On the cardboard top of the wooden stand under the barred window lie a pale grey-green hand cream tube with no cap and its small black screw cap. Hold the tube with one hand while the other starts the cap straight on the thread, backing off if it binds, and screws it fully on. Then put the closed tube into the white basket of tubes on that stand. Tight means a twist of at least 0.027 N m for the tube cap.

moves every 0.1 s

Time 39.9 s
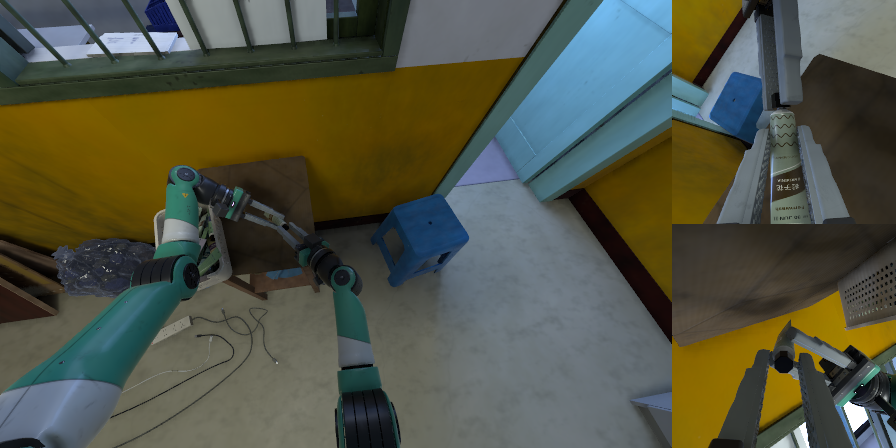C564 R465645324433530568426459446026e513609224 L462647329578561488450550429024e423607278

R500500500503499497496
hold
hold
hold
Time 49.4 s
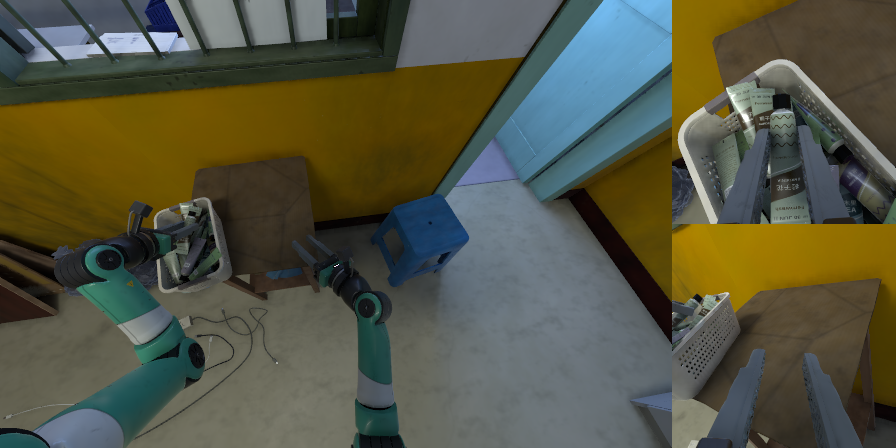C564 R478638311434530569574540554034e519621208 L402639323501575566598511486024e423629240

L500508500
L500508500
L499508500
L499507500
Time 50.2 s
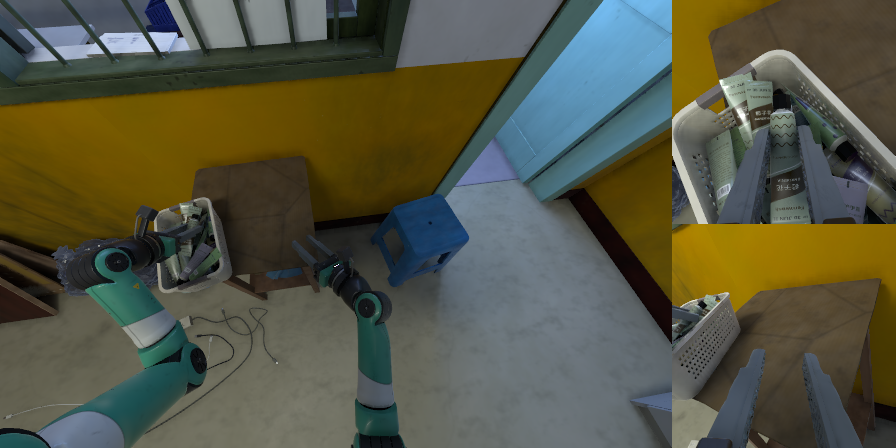C564 R478638311434530569574540554034e519621208 L402643323501575566598511486024e425629238

hold
hold
L500500500
hold
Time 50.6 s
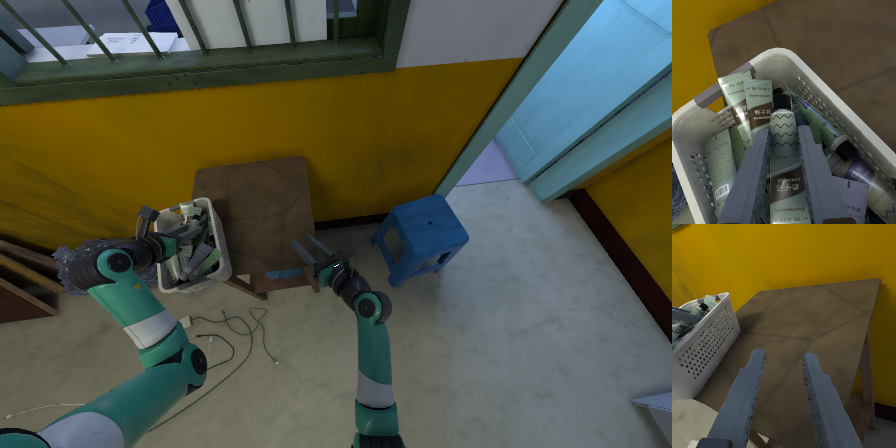C564 R478638311434530569574540554034e519622208 L402643323501575566598511486024e425629238

hold
hold
hold
hold
L500500500500500500516
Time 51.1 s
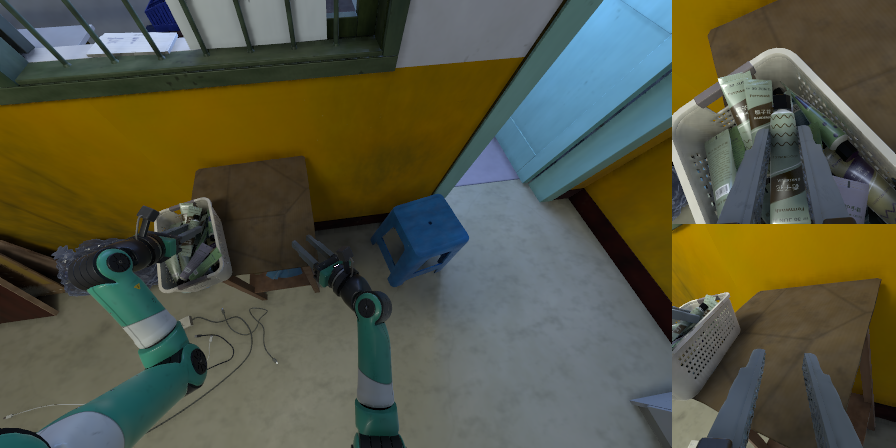C564 R478638311434530569574540554034e519621208 L402643323501575566598511486024e425629238

hold
hold
hold
hold
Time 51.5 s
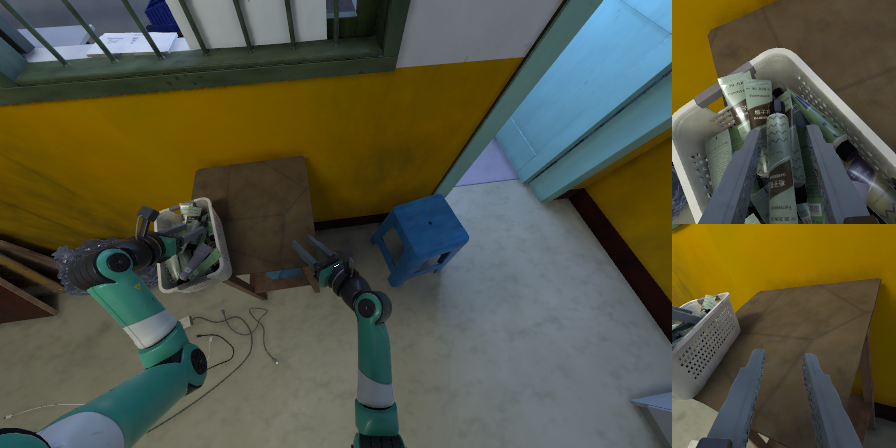C564 R478638311434530569574540554034e519621208 L402643323501575566598511486040e425629238

L500498500
L500495500
L500488500
L500479500
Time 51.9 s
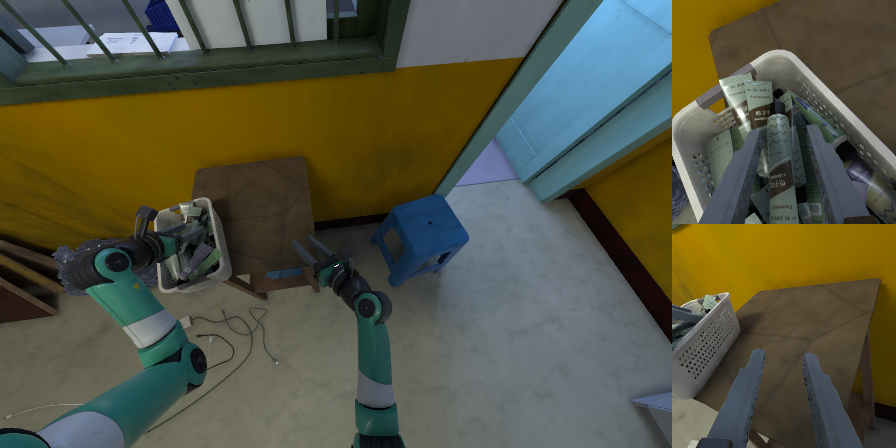C564 R478638311434530569574540554034e519621208 L402642323501575566598511486040e424629238

L500469500
L500460500
L500459500
L500463500
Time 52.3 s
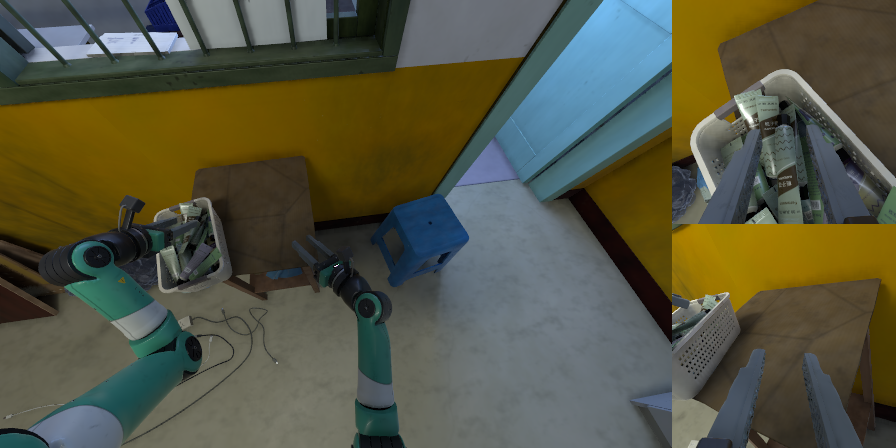C564 R478638311434530569574540554034e519622208 L402632323501575566598511486040e421627244

L500474500500500500500
hold
hold
hold
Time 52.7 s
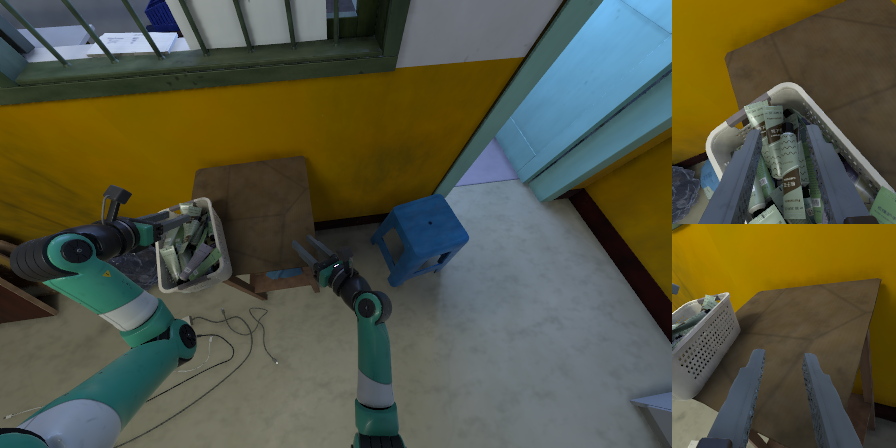C564 R478638311434530569574540554034e519622208 L402625322501575566598511486040e419625249

hold
hold
hold
hold
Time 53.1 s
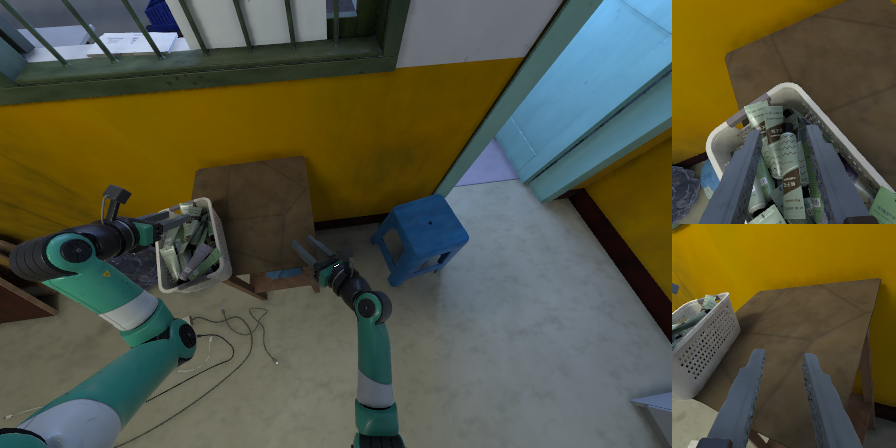C564 R478638311434530569574540554034e519621208 L402625323501575566598511486040e418625249

hold
hold
hold
hold
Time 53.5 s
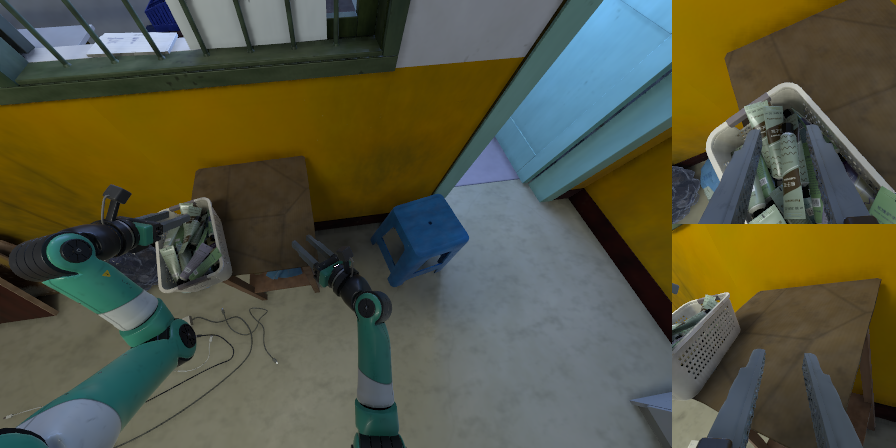C564 R478638311434530569574540554034e519621208 L402625323501575566598511486040e418625249

done
